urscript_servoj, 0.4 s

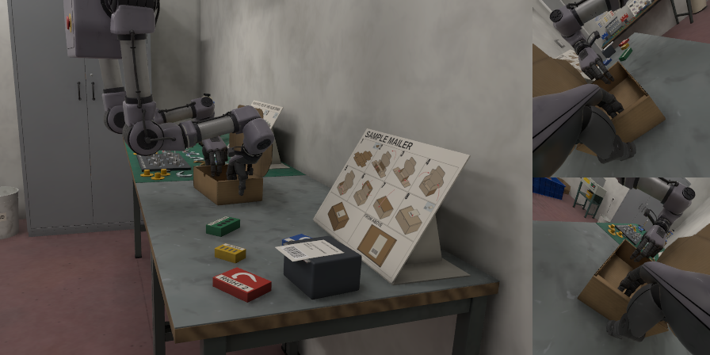R joints -1 -5 104 38 -99 -82, 368 -117 52, 2 10 -99, 1 99 10, 50, tips 15 14 124, 23 80 125, 5 80 125, -11 40 70, -27 37 59. L joints 0 -4 102 40 -99 -83, 375 122 52, 2 -11 -99, 2 99 -11, 49, tips 15 -15 124, 23 -79 126, 5 -79 125, -11 -42 72, -27 -37 59. Torso joints 580. Base. Camera -214 -1432 420, 45 86 -23, 89 -46 3
servoj([-0.0251, -0.0905, 1.8154, 0.6687, -1.7245, -1.4353]) # right
rq_move(122) # right
set_thumb([0.015, 0.014, 0.124]) # right
set_index([0.023, 0.080, 0.125]) # right
set_middle([0.005, 0.080, 0.125]) # right
set_ring([-0.011, 0.040, 0.070]) # right
set_little([-0.027, 0.037, 0.059]) # right
servoj([0.0028, -0.0664, 1.7865, 0.7053, -1.7350, -1.4527]) # left
rq_move(125) # left
set_thumb([0.015, -0.015, 0.124]) # left
set_index([0.023, -0.079, 0.126]) # left
set_middle([0.005, -0.079, 0.125]) # left
set_ring([-0.011, -0.042, 0.072]) # left
set_little([-0.027, -0.037, 0.059]) # left
set_torso([0.580])
set_base([0.000, 0.000, 0.0000])

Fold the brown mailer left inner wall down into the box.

servoj([-0.0542, -0.0289, 2.0103, 0.8069, -1.7974, -1.2849]) # right
rq_move(116) # right
set_index([0.024, 0.080, 0.125]) # right
set_ring([-0.011, 0.040, 0.067]) # right
servoj([-0.0249, -0.0030, 1.9785, 0.8497, -1.8144, -1.2933]) # left
rq_move(117) # left
set_thumb([0.015, -0.013, 0.124]) # left
set_index([0.024, -0.081, 0.126]) # left
set_middle([0.005, -0.081, 0.125]) # left
set_ring([-0.011, -0.040, 0.068]) # left
set_little([-0.027, -0.038, 0.059]) # left
set_base([0.000, 0.000, 0.0002])
